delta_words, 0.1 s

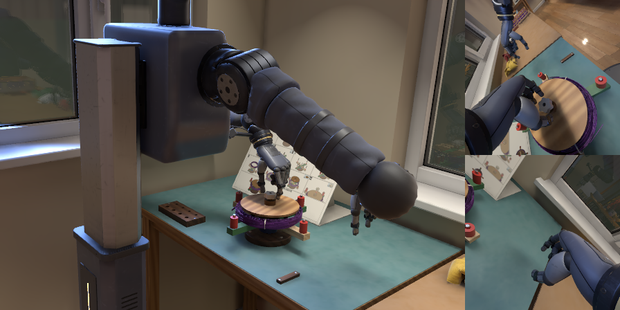R 346 521 1183, 0 100 0, 67 0 74, 31, tips 16 15 124, 16 78 126, 6 44 74, -10 40 66, -21 39 59. L 130 517 1393, 0 100 0, -66 0 75, 29, tips 15 -16 124, 15 -77 125, 6 -43 74, -10 -40 65, -22 -39 60. Base. Camera 658, 1 28 96, 100 -4 0

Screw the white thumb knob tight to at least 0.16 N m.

R right 0 close 1t500500500i500500500m500500500r500500500l500500499 L left 2 up 22 away 4 ccw 1t500500500m500500500r500500501l500500500 B500500500
